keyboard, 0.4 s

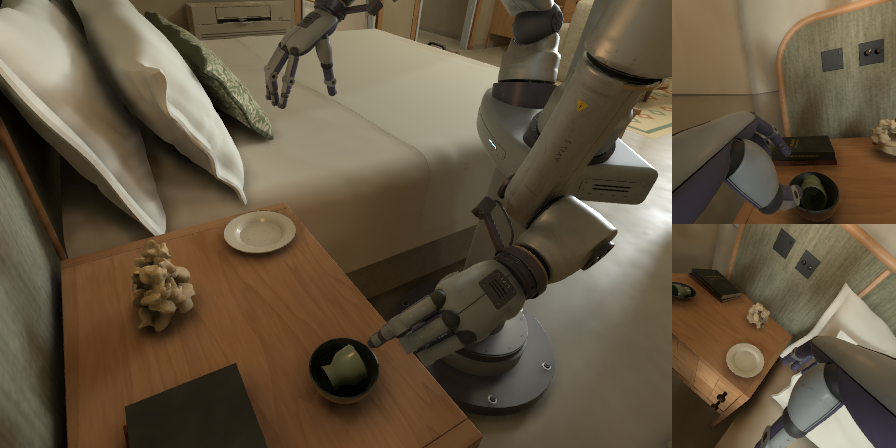R -49 253 790, 0 100 0, -80 0 -60, 106, tips 16 -12 136, 28 115 137, 5 116 138, -18 116 134. L 84 381 303, -67 74 0, 49 45 75, 21, tips 17 -21 137, 25 -81 138, 6 -36 99, -11 -30 88. Camera 487, 2 58 81, 100 -4 0

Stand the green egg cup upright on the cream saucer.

L> a27 f31 w8 x11 thumb -1 -4 0 index -1 6 0 middle 0 -1 0 ring 0 -1 0
